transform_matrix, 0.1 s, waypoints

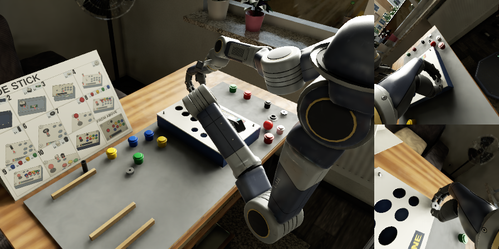R 620 -131 82, 0 0 -100, 100 -1 0, 16, tips 14 31 124, 24 61 124, 5 63 124, -10 43 56, -22 42 51. L 357 34 83, 1 0 -100, -5 100 0, 16, tips 15 -30 124, 23 -61 125, 6 -62 125, -10 -43 56, -22 -42 51. Base. Camera -35 630 715, 53 -58 -62, -73 -68 2
right matrix: 0.014 1.000 0.001 0.620 1.000 -0.014 0.003 -0.131 0.003 0.001 -1.000 0.082; gripper: 0.016; thumb: 0.014 0.031 0.124; index: 0.024 0.061 0.124; middle: 0.005 0.063 0.124; ring: -0.010 0.043 0.056; little: -0.022 0.042 0.051
left matrix: -0.999 -0.049 0.005 0.357 -0.049 0.999 0.004 0.034 -0.005 0.003 -1.000 0.083; gripper: 0.016; thumb: 0.015 -0.030 0.124; index: 0.023 -0.061 0.125; middle: 0.006 -0.062 0.125; ring: -0.010 -0.043 0.056; little: -0.022 -0.042 0.051
base: 0.000 0.000 0.000

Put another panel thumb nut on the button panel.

right matrix: 0.294 0.956 0.004 0.621 0.956 -0.294 0.003 -0.132 0.005 0.003 -1.000 0.082; gripper: 0.001; thumb: 0.015 0.035 0.123; index: 0.024 0.060 0.124; middle: 0.005 0.061 0.123; ring: -0.011 0.042 0.056; little: -0.021 0.040 0.052
left matrix: -0.973 0.232 -0.003 0.357 0.232 0.973 0.003 0.033 0.004 0.002 -1.000 0.082; gripper: 0.003; thumb: 0.015 -0.033 0.124; index: 0.023 -0.060 0.125; middle: 0.006 -0.060 0.125
